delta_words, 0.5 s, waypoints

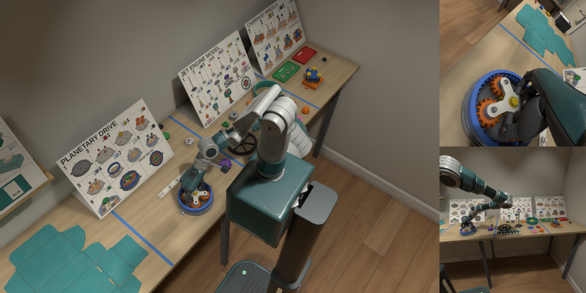R -103 1317 775, -1 100 -2, -65 -2 -76, 19, tips 17 23 106, 18 69 107, 6 45 63, -10 43 56, -22 42 51. Base. Camera 1351, 0 79 61, 100 0 0

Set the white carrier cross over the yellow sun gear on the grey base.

R down 2 tipaway 0 close 15t499506498i501491496m500500500r500499500l501499501 B500500500
